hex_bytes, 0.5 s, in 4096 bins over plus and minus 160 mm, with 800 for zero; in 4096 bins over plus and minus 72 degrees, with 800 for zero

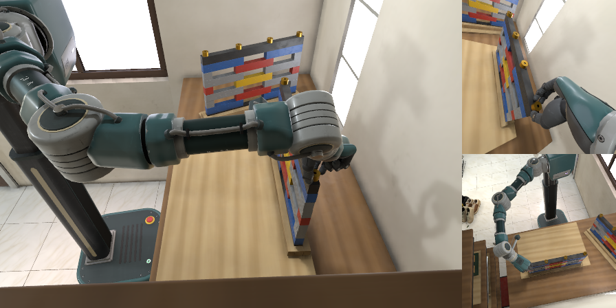R 159 444 400, 0 100 0, 65 0 76, 22, tips 15 28 124, 24 65 125, 7 66 125, -10 40 66, -22 39 59. Base. Camera 743, -1 70 72, 100 2 0

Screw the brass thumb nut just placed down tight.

800800800800804832D8380082F8008017EF8018007CC800800800800800800800800800800
